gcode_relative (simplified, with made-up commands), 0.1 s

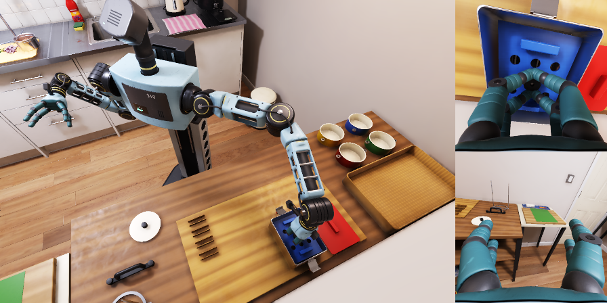R 306 -351 1092, 86 50 -14, 52 -83 19, 112, tips 19 -66 131, 19 66 131, -19 66 131, -19 -66 131. L 324 683 896, 0 0 -100, -79 62 0, 0, tips 19 6 128, 19 0 128, -19 -3 129, -19 3 131. Base. Camera 646 543 1706, -57 -22 -79, -36 93 -1

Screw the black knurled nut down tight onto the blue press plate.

T2 G91 G1 X0.1 Y-0.5 Z-0.9 A0.0 B0.0 C-11.0 S0.0
